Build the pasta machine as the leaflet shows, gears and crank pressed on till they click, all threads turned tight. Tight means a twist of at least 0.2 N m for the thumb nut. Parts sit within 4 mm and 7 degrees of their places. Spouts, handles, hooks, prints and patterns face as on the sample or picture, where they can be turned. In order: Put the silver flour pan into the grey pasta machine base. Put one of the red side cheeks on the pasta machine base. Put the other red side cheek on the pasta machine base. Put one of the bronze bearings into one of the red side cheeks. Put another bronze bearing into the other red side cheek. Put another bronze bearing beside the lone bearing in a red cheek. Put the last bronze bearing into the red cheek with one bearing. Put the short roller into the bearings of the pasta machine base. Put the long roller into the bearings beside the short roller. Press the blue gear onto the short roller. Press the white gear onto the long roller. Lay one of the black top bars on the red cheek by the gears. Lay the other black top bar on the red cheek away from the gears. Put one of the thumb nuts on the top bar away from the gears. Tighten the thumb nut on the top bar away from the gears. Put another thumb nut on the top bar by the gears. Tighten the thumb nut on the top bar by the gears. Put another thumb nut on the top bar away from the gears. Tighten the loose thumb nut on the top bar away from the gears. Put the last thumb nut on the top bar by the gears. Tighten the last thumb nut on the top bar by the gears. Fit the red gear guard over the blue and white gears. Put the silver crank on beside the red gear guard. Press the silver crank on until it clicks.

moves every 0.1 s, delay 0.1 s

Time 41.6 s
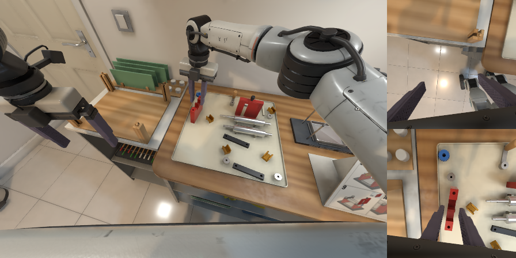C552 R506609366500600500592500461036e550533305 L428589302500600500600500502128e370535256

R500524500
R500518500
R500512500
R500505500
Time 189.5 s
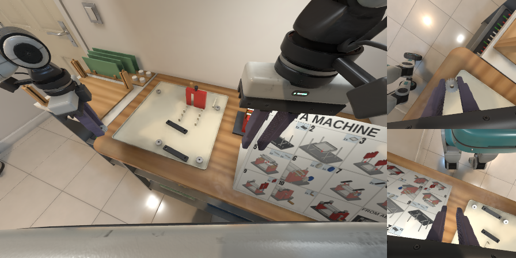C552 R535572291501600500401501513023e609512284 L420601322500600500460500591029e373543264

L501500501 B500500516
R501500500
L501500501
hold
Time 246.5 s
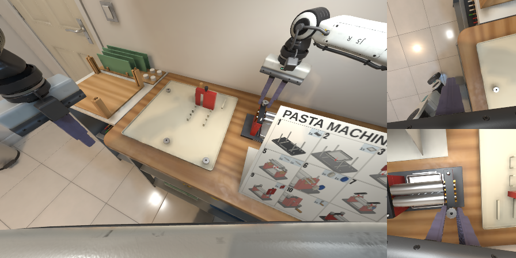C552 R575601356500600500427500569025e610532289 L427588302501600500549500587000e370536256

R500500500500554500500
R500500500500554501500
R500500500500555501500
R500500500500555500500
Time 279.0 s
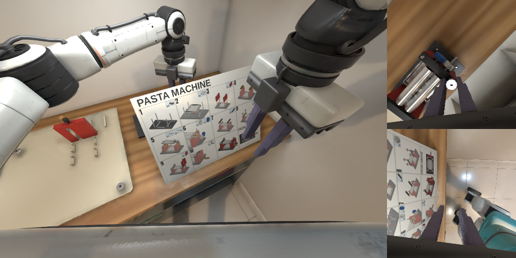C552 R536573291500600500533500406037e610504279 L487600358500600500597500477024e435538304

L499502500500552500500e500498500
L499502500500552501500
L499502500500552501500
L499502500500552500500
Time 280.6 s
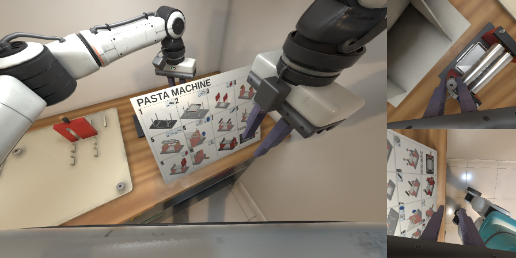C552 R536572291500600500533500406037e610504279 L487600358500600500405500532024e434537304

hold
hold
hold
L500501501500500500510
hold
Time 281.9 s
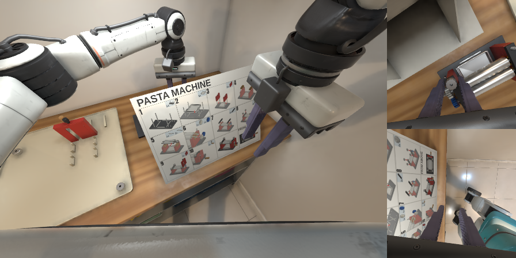C552 R536573291500600500533500406037e610504279 L487601358500600500401500483034e434538304

L500500500500446500500e502499501
L500500500500446500500
L500500500500446500500
Re500500499 L500501500500445499500e500499500
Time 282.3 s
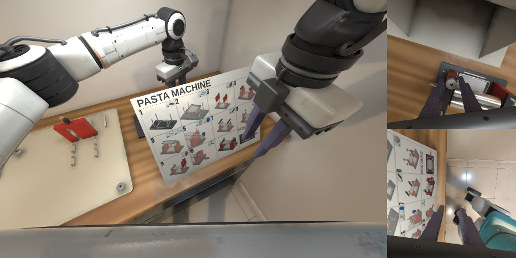C552 R536573291500600500533500406037e610505279 L487601358500600501445500416034e434538304

L500500500500445499500
L500499500500446500500
L500500500499446500500
L500501500499445500500e501498499
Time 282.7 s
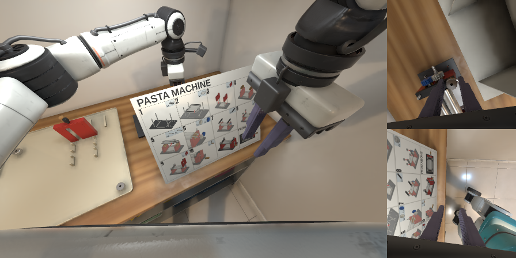C552 R536573291500600500533500406037e610504279 L487601358500600501524501403034e434538304

L500500500500445500500
L500499500500446500500
L500500500500446500500
L500501500500446500500
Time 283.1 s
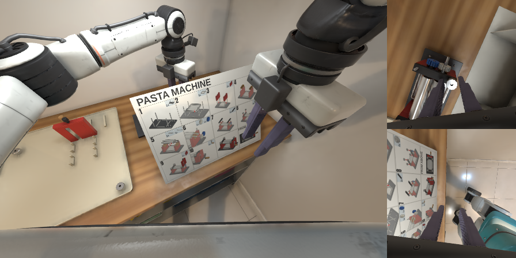C552 R536572291500600500533500406037e610504279 L487600358500600500588500453034e435537304

L501500500500446499500e499499500
L500500500500446499500
L500500500500445500500
L500500499500445500500
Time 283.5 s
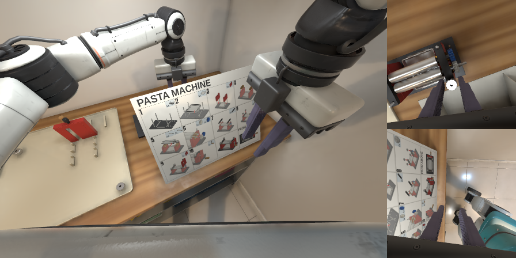C552 R536573291500600500533500406037e610504279 L487601358500600500595500533034e434538304

L500500500500446500500e499499499
L500500500500446499500
L500500500500445499500
Re500500499 L500500500500445500500e500499500
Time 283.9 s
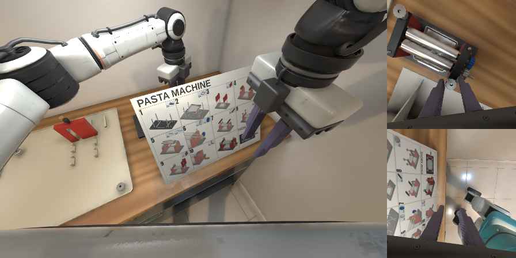C552 R536573291500600500533500406037e610504279 L487601358500600501540499592034e434539304

L500500500500446500500
L500500500500446500500
L500500500500458499500
L500500500500480500500
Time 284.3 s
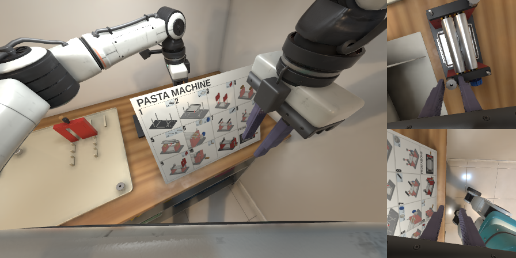C552 R536573291500600500533500406037e610504279 L487601358500600501469499595034e435539304

L500500500500495500500
hold
hold
L500500500500500500466
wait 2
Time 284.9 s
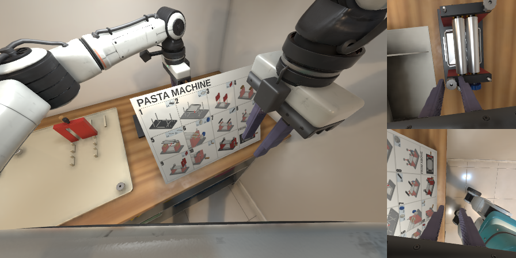C552 R536573291500600500533500406037e610504279 L487601358500600501452500588034e435539304

hold
hold
hold
L500500500500513500500
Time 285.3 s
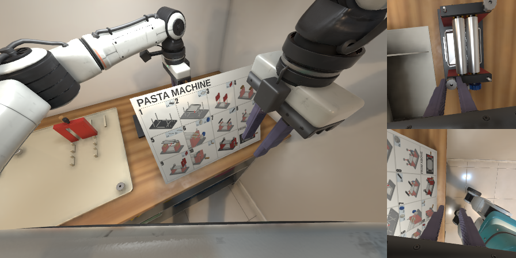C552 R536573291500600500533500406037e610504279 L487601358500600500452500588025e435539304

Re500500500 L500500500500535500500e500496500
L500500500500549500500
L499500500500553500500
L499500500500554500500
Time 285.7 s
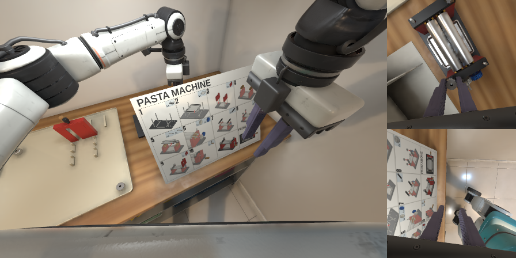C552 R536573291500600500533500406037e610504279 L487601358500600500505500600025e434538304

L500500500500555501500e501497499
L500500500500555501500
L500500500500554500500
L500500500500554500500
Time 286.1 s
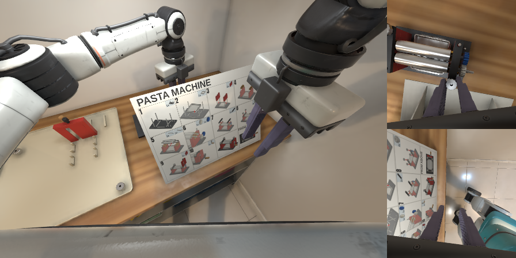C552 R536572291500600500533500406037e610504279 L487601358500600500570500571025e435538304

L500500500500555500500
L500500501500555500500e500497499
L500500501501554500500
L500500501501554500500
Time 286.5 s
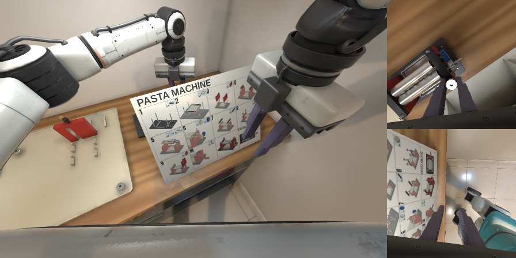C552 R536573291500600500533500406037e610504279 L487601358500600500599500486025e435538304

L500499500500555500500
L500499500500555500500e499498499
L500499500501554500500
L500499500501554500500
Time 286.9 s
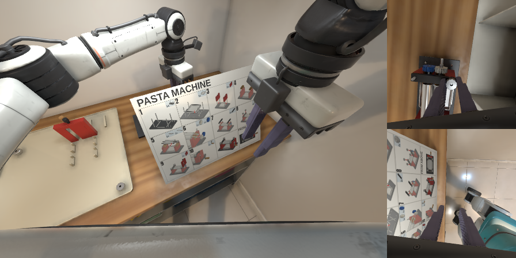C552 R536573291500600500533500406037e610504279 L487601358500600500557500418024e435538304

L500499500500555500500
L500499500501555501500e500497500
L500499500501554501500
L500499500500554500500
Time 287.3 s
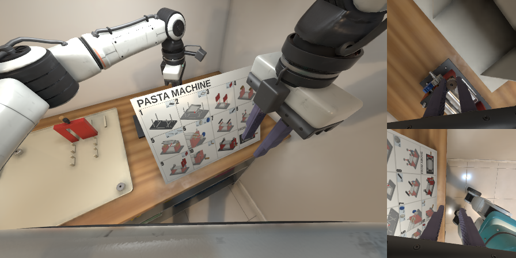C552 R536573291500600500533500406037e610504279 L487602358500600500478500402025e434539304

L500499500500555500500
L500499500500555500500e500497499
L500499500500554500500
L500499500501554500500
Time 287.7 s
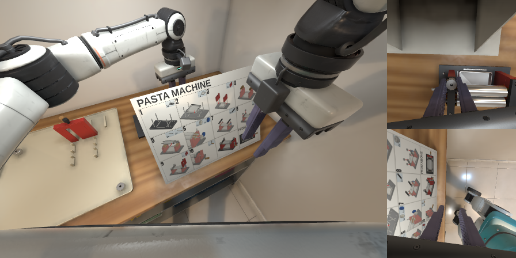C552 R536573291500600500533500406037e610504279 L487601358500600500419500442024e435538304

L500499500501554500500
L500499500500554500500e499498499
L500499500500555500500
L500499500500543500500
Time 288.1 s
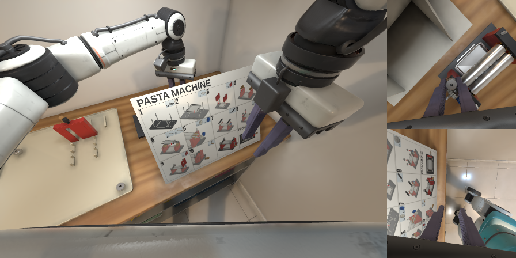C552 R536573291500600500533500406037e610504279 L487601358500600500402500520024e434538304

L500499500500520500500
hold
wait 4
L499498500
hold
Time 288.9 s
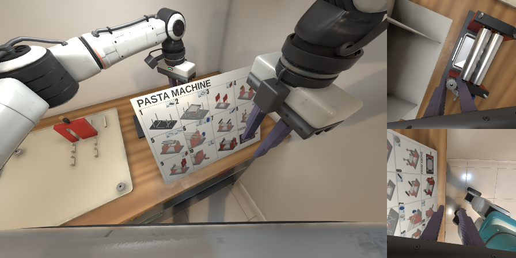C552 R536573291500600500533500406037e610504279 L487601358500600500417500555024e435538304

hold
L500498500500500500510
hold
hold
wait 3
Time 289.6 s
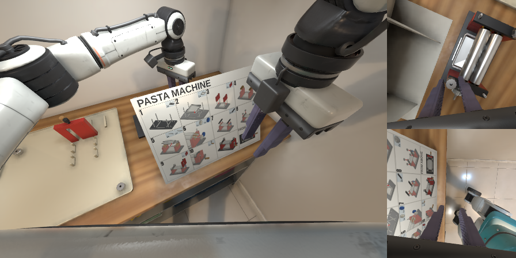C552 R536573291500600500533500406037e610504279 L487601358500600500417500555034e435538304

L500501500500488500500
L500501500500466500500
L500500500500451500500e499498499
L500500500500446500500
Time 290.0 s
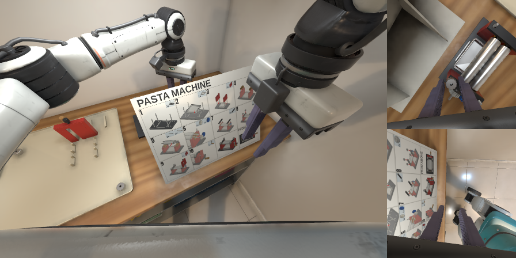C552 R536573291500600500533500406037e610504279 L487601358500600500403500524034e435539304

L500500500500446500500
L500500500500446500500
L500500500500445500500e499499499
L500500500500445500500
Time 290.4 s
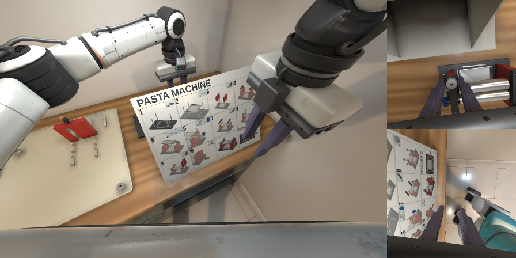C552 R536573291500600500533500406037e610504279 L487601358500600501411500454034e435538304

L500500500500446500500
Re500500499 L500500500500446499500e500499500
Re500504501 L500500500500446499500
L499500500500446500500
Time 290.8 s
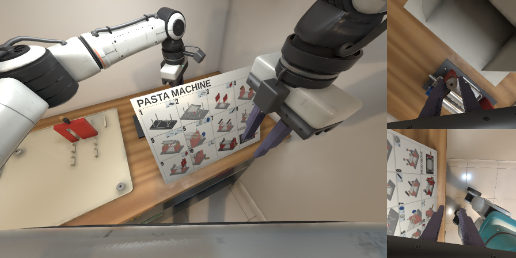C552 R536573291500600500533500406037e610504279 L487601358500600501484501401034e434538304

L500500499499446500500
L500500500499445500500e501498499
L500500500500445500500
L500499500500446500500
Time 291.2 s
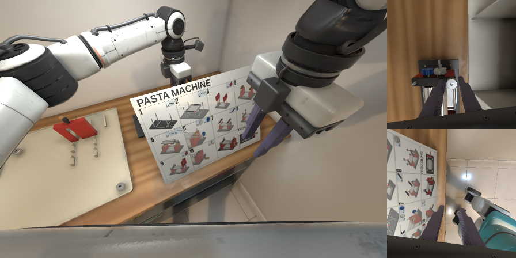C552 R536573291500600500533500406037e610504279 L487601358500600500562500421034e435538304

L500500500500446500500
L500500500500446499500e500499501
L500500500500446499500
L500500500500445500500
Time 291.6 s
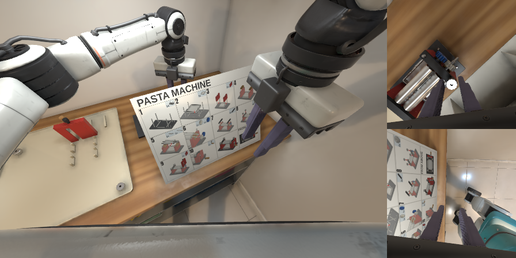C552 R536573291500600500533500406037e610504279 L487601358500600500598500481034e435538304

L500501500500445500500
L500500500500446500500e499499499
L500500499500446499500
L500500500500446499500
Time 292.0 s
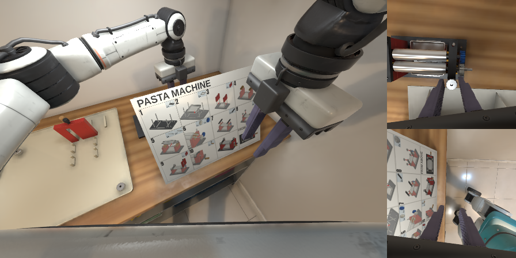C552 R536573291500600500533500406037e610505279 L487601358500600500573500568034e435539304

Re500500499 L500500500500446500500e501499500
L500500500500446500500
L500499500500445500500
L500500500500445499500e500499500
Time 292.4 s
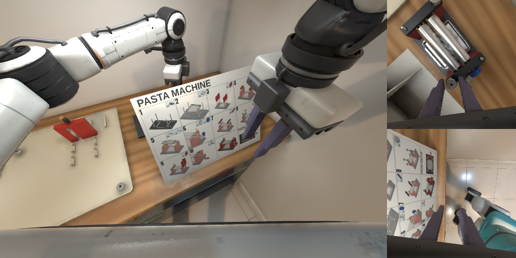C552 R536573291500600500533500406037e610504279 L487601358500600501500499600034e434539304

L500500500500458499500
L500500500500480500500
L500500500
hold
